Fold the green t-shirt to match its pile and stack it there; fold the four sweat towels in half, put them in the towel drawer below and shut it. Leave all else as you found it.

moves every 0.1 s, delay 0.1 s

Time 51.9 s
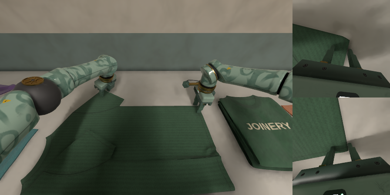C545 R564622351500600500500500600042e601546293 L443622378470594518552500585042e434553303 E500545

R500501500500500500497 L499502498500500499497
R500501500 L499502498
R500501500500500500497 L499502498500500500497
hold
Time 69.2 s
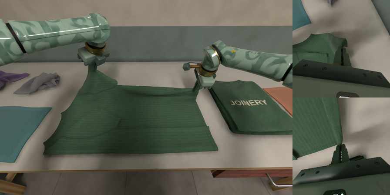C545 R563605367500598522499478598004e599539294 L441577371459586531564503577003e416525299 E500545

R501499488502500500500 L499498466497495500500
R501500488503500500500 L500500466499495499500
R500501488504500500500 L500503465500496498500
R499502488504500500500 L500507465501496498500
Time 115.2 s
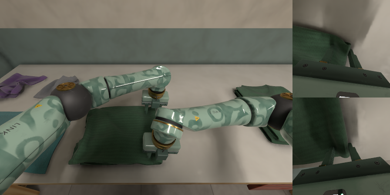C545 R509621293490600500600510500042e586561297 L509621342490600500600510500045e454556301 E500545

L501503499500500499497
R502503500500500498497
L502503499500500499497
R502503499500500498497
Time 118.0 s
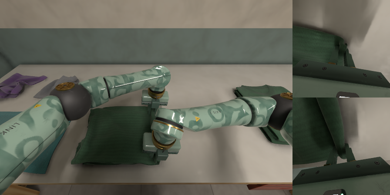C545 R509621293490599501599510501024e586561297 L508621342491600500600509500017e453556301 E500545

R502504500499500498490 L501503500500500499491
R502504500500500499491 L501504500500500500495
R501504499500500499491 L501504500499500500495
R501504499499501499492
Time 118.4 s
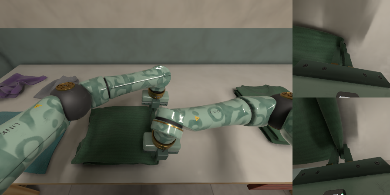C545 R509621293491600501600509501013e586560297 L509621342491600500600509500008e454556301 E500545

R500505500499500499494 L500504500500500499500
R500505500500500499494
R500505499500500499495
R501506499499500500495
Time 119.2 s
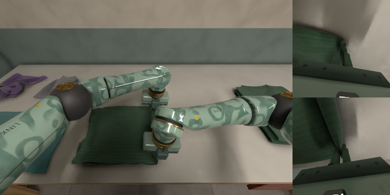C545 R509620293491600500600509500009e586560297 L509621342491600500600509500008e453556301 E500545

R497487499500500495500 L497485500500500495500
R495480499499500494500 L495477500500500494500
R494476499500500494500 L495474499500500494500
R496483499500500496500 L497482499500500496500
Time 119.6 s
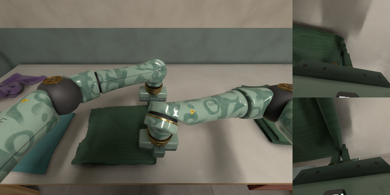C545 R508615292496600500600504500008e582556299 L507615341496600500600504500008e448552302 E500545

hold
hold
hold
L500499499
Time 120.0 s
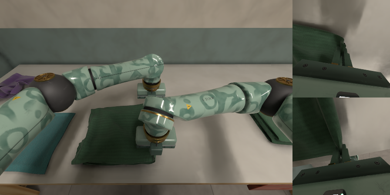C545 R507611292500600500600500500008e578552301 L507611341500600500600500500008e444551303 E500545

hold
hold
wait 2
R500499499 L500498500
R500494499e499495498 L500493499e501498497
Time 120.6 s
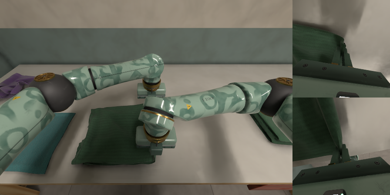C545 R507611292500600500600500500008e578552301 L507611341500600500600500500008e444551303 E500545

R500486499e499485496 L500486499e503494494
R500479499e500476494 L500479499e504489492
R500475499e500472494 L500474499e504486492
R500477499501500500500e500475494 L500476499e504485492
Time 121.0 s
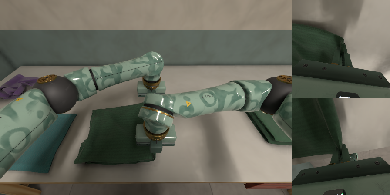C545 R507610294500600500600500500008e578551302 L507609343500600500600500500008e446552303 E500545

R500480500e500478494 L500480499e505485492
R500481500e500478494 L500482500e505485492
R500481499e500478494 L500481500501500500500e505485493
R500481499e500478494 L500481499e505485492
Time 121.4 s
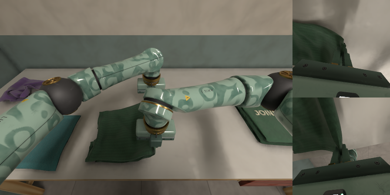C545 R507609298500600501600500500008e579549303 L507608347500600500600500500008e448554303 E500545

R500480499e500477494 L500480499e506483492
R500479499e500476494 L500479499e507483492
R500479500e499476494 L500480500e508483492
R500482500499500500500e499477495 L500482500e509484492
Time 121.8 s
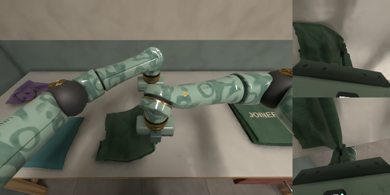C545 R507610301500600501600500500008e579548304 L507609351500600501600500500008e450556303 E500545

R500487499e499480495 L500487500500500500500e509487491
R500493499 Le507496494
L500499499500500500500
hold
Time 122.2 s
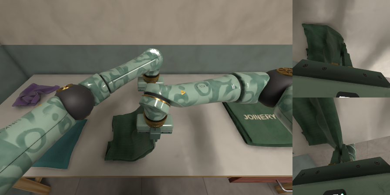C545 R506612304500600500600500500008e578548305 L507612354500600500600500500008e454559303 E500545

L500498501
hold
hold
R496491500 L497491500
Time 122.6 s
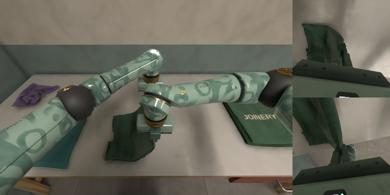C545 R506612304500600500600500500008e578548304 L507612353500600500600500500008e454559303 E500545

R490483500 L493483500
R485475499 L489474499
R482469499 L486469499
R483466499 L486466499
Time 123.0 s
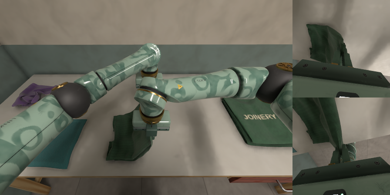C545 R504607304500600500600500500008e575544305 L505607353500600501600500500008e450557304 E500545

R485466499 L487466499499500499500
R488466500 L488465499
R490466500500499499500 L488465499
R493465499 L489465499
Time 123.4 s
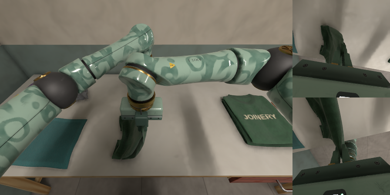C545 R496591304500600500600500500008e569535306 L498591353501600500600499500008e444550306 E500545

R496464499500498499500 L490464499500499500500
R499462500500497499500 L490461499500496499500
R501460499500495498500 L491459499500495498500
R501459499500494498500 L491459499500494498500
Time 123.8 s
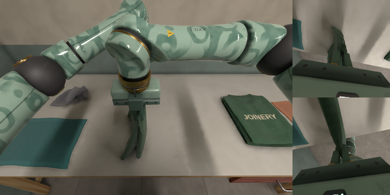C545 R494575304501600500600499503008e566524305 L493575353501600501600499503008e440540306 E500545

R501461499500494498500 L491461499500494497500
R502469500500494497500 L492468499500494497500
R502477501500493497500 L492476499500493498500
R503485501501490497500 L492485499500491497500
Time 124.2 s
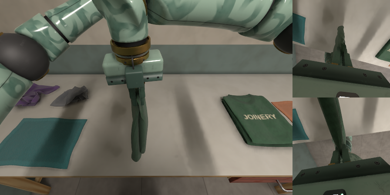C545 R495559304505600501599495512008e564512302 L489559353505600501599495511008e436529306 E500545

R506490502501488496500 L492490498501488496500
R508492502502487496500 L491492497502487496500
R510493503502487496500 L491493496502487497500
R513494504502487496500 L492494496502487497500
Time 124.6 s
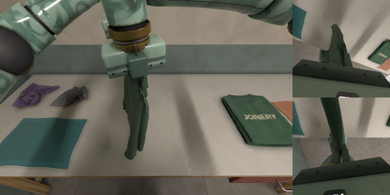C545 R497554305510599504595490528008e564506299 L486554353510599504596490528008e430526305 E500545

R515494505502487496500 L492494496502487496500
R515495505502487496500 L492494495501487496500
R515495505502487496500 L491495495501487496500
R515496506502488496500 L492496495502488496500
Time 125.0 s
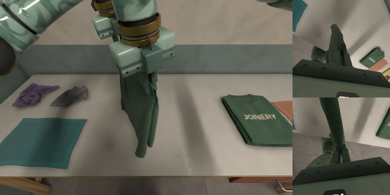C545 R502552307514599508588484544008e567502296 L482552351513599509589484543008e422526303 E500545

R515496506502488496500 L494497494502488496500
R514497506502487496500 L495497493501487497500
R514498507502487496500 L496497493501487497500
R512498507502487497500 L497498494502487497500
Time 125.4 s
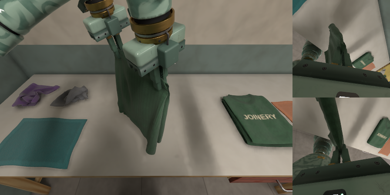C545 R509550310517597514578478559008e572498294 L479551349517598514578478559008e415525301 E500545

R510498507503487497500 L498499494503487497500
R509499508503487498500 L498499493503487498500
R508499508504487498500 L498499493504487498500
R508499509504487498500 L499499492504488498500
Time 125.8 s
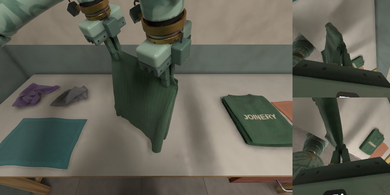C545 R514550314518596522562471573007e576497292 L478550346518596522562472574008e410525299 E500545

R508499509504487498500 L498499492504488499500
R508499509504487498500 L498499492504487499500
R508499510504487499500 L498499492504487498500
R508499510504487499500 L499499491503487498500
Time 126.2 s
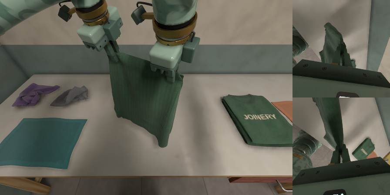C545 R518550318516594531545465582007e581496291 L477550343515594532546465582008e406523297 E500545

R507499510504487498500 L498499491503487499500
R507499511505487498500 L498499491504487499500
R506500512505487499500 L499499490504488499500
R506500512504487499500 L500499490504488498500
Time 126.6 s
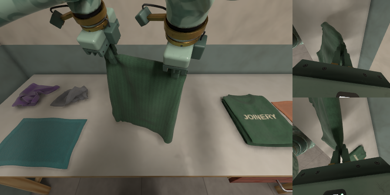C545 R521550323511591540527459587007e586497289 L476550339510591540528459587008e404520295 E500545

R506499512504487498500e512507499 L500499490504487498500
R506499512504488498500 L499500489504487499500
R505500512504488498500 L500500489503488499500
R504500509503490499500 L500500491503490499500
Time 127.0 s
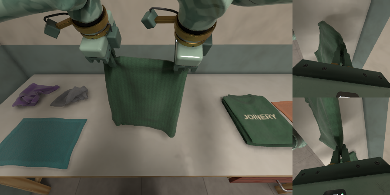C545 R524550329504588547510453588007e592500288 L476550335504588547510453588007e403515293 E500545

R503500506503493499500 L500499494502493499500
R501499503 L500499497
R500499500500499500500 L500499499500499500500
hold
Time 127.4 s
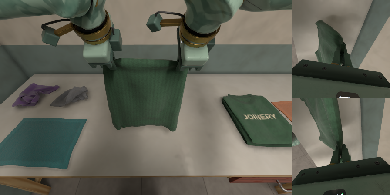C545 R525550332501586550499450586007e595502288 L476550333501587550500450587007e404512292 E500545

hold
hold
hold
L499500499
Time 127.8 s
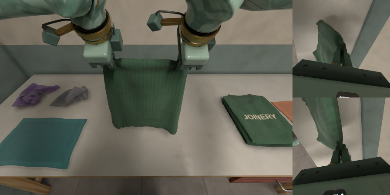C545 R525550332500587550500450587007e595502288 L476550333500587550500450587007e404512292 E500545

hold
hold
hold
hold
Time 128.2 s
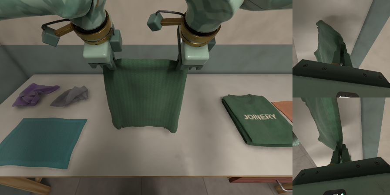C545 R525550332500587550500450587007e595502288 L476550332500587550500450587007e404512292 E500545

hold
hold
hold
hold
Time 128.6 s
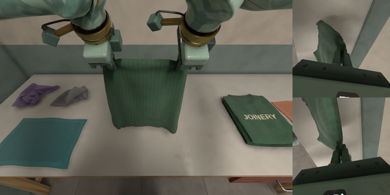C545 R525550332500587550500450587007e595502288 L476550332500587550500450587007e404512292 E500545

hold
hold
B500496500
B500491500
R502499499 B500486500
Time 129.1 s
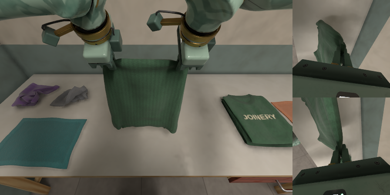C545 R525550332500587550500450587007e595502288 L476550332500587550500450587007e404512292 E500545

B500482500
B500477500
B500472500
B500468500
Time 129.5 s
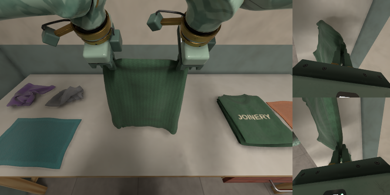C545 R525550332500587550500450587007e595502288 L476550332500587550500450587007e404512292 E500545

B500464500
B499460500
B499456500
B500453500
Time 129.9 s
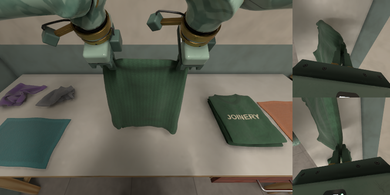C545 R525550332500587550500450587007e593502288 L476550332500587550500450587007e402512292 E500545

B500450500
B500447500
B500445500
B500443500
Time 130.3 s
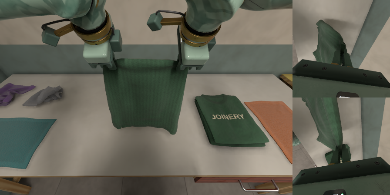C545 R525550332500587550500450587007e592502288 L476550332500587550500450587007e401512292 E500545

B500442500
B500441500
B500440500
B499439500
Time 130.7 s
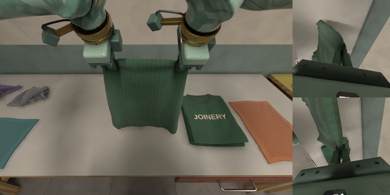C545 R525550332500587550500450587007e595502288 L476550332500587550500450587007e404512292 E500545

B499439500
B500440500
B500441500
B500443500
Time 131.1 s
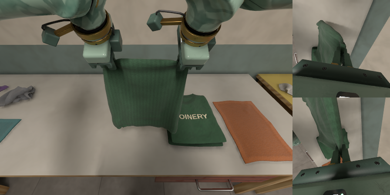C545 R525550332500587550500450587007e591502288 L476550332500587550500450587007e401512292 E500545

B500444501
B500446500
B500449500
B500452500
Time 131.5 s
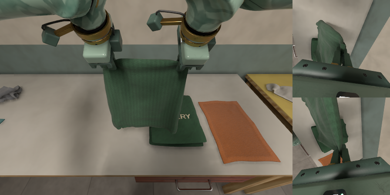C545 R525550332500587550500450587007e592502288 L476550332500587550500450587007e401512292 E500545

B499455500
B499458500
B500462500
B500467500
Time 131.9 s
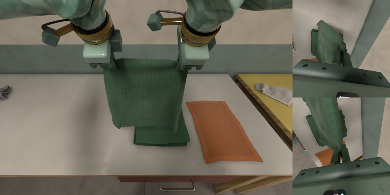C545 R525550332500587550500450587007e595502288 L476550332500587550500450587007e404512292 E500545

B500471500
B500475500
B500480500
B500485500
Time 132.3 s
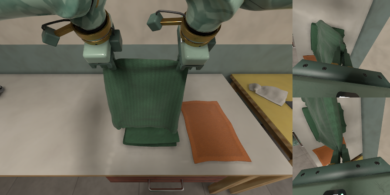C545 R525550332500587550500450587007e595502288 L476550332500587550500450587007e404512292 E500545

B500489500
B500494500
hold
hold
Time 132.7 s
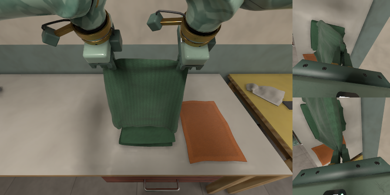C545 R525550332500587550500450587007e595502288 L476550332500587550500450587007e404512292 E500545

hold
hold
hold
hold
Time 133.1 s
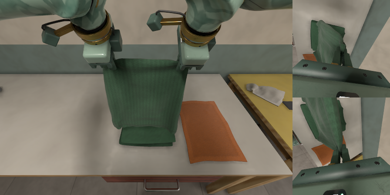C545 R525550332500587550500450587007e595502288 L476550332500587550500450587007e404512292 E500545

hold
hold
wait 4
R500499507501500500500 L500499507501500500500
R501499515503500500500 L500499515503500500500
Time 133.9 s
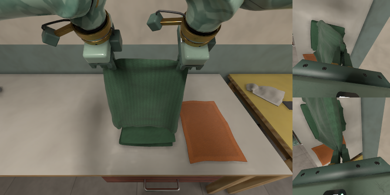C545 R525550332500587550500450587007e595502288 L476550332500587550500450587007e404512292 E500545

R502500523505500500500 L501500523505500500500
R502500529506500500500 L501500529505500500500
R502500531506499500500 L501499531506500500500
R501499531506499500500 L501499531506500500500
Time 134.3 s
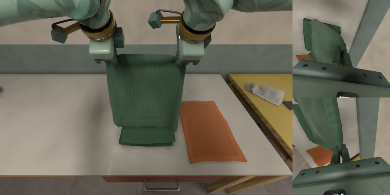C545 R525550342500584555500445584007e594503289 L476550342500584554500446584007e406515294 E500545

R501499531506500500500 L501499530506500500500
R501500530506500500500 L500500530507500500500
R502500530507500500500 L500500530507500500500
R502500530507500500500 L500500530506500500500
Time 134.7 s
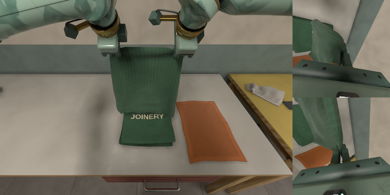C545 R526550354500580560500440580007e592506292 L477550354500580560500440580007e409520297 E500545

R501500530507500500500 L500500530507500500500
R501500530506500500500 L501500530507500500500
R501500529506500500500 L500500530507500500500
R501501529507500500500 L500501529506500500500
